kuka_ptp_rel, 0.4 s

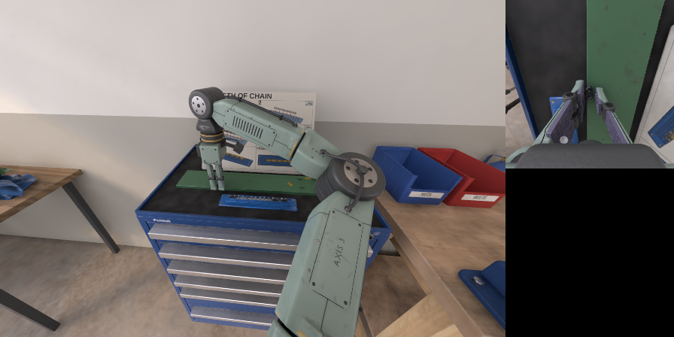R joints 37 110 -70 96 113 -107 -21, 683 120 29, 0 0 -100, 100 -7 0, 18. Torso joints 570. Base. Head 1 32. Camera 246 2 361, 84 2 -54, 2 -100 0

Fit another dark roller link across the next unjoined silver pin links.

PTP_REL {A1 0.02, A2 0.14, A3 -0.05, A4 -0.04, A5 0.09, A6 0.02, A7 -0.05}
GRIP(0.0)
